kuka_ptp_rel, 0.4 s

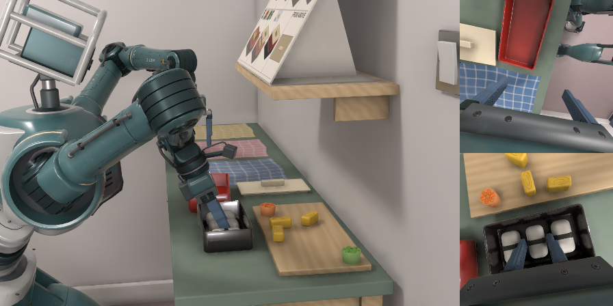R joints 130 36 -118 137 -95 69 101, 370 -122 834, 42 -2 -91, -4 -100 0, 41. L joints 145 55 -119 123 -55 90 -35, 331 220 930, 0 0 -100, -100 9 0, 110. Torso joints 198. Base. Camera 193 -1305 1281, 16 96 -24, 99 -17 -2

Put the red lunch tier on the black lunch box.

R: PTP_REL {A1 3.93, A2 1.38, A3 2.09, A4 -1.37, A5 6.17, A6 1.32, A7 -4.27}
R: GRIP(44.8)
L: PTP_REL {A1 0.02, A2 -0.06, A3 0.03, A4 -0.06, A5 0.05, A6 0.04, A7 0.00}
